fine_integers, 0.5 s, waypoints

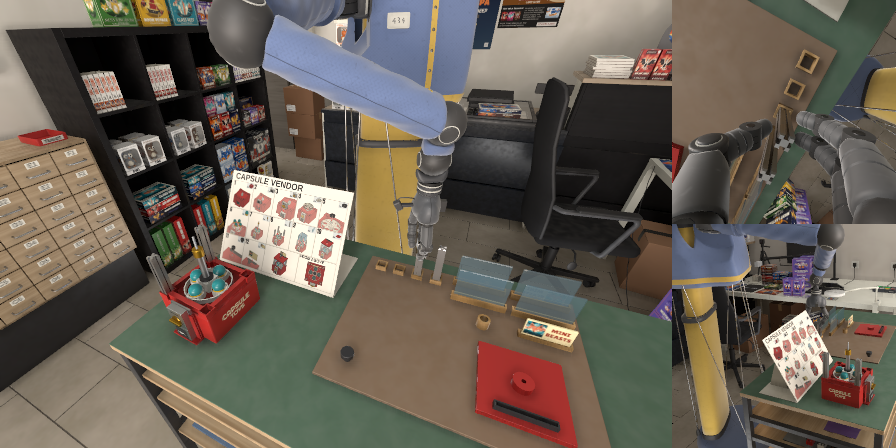R 550 -4 118, -2 0 -100, -100 1 2, 30, tips 0 -27 177, 15 25 178, -15 25 178. Base. Camera 1244 -208 650, -84 -4 -55, -3 100 -2
55044,-401,11827,21976,-22241,-148,2966,0,-2696,17684,1517,2544,17834,-1517,2494,17828,0,0,0

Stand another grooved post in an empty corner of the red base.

55005,-385,11423,21994,-22265,-142,1447,0,-1936,17692,1517,1831,17851,-1517,1792,17845,0,4,-1
